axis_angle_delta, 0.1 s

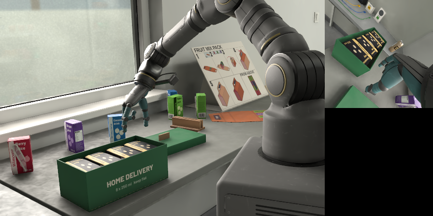R 502 -127 116, 0 0 -100, 40 92 0, 43, tips 13 1 105, 12 77 105, 5 37 62. Base. Camera -9 795 408, 41 -89 -23, -91 -41 -4

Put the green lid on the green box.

position: -0.6 -7.4 -1.2; rotation: -0.98 0.03 -0.18 0.2; thumb: 0.0 0.0 0.0; index: 0.0 0.0 0.0; middle: 0.0 0.0 -0.1
base: 0.0 0.0 0.0
